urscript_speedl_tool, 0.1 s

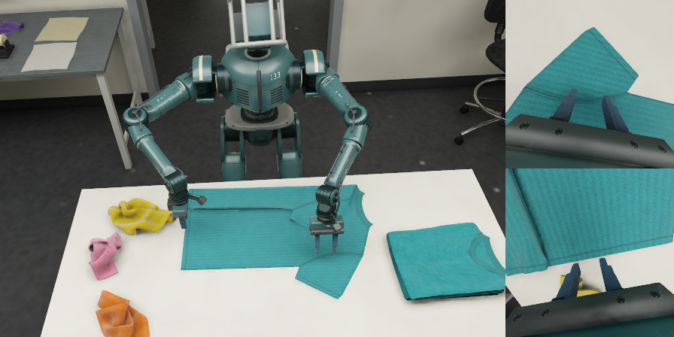R -308 1425 1146, 0 100 1, 2 1 -100, 36. L 196 1424 1004, 0 93 -38, -100 -1 -3, 47. Base. Camera 2281, -3 71 70, 100 4 0

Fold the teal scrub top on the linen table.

speedl(in_tool([0.030, 0.142, 0.001, 0.06, 0.00, 0.01]), a=5) # right
rq_move(160) # right
speedl(in_tool([0.107, -0.010, 0.037, -0.02, 0.35, -0.01]), a=5) # left
rq_move(147) # left
set_base([0.000, 0.000, 0.00])
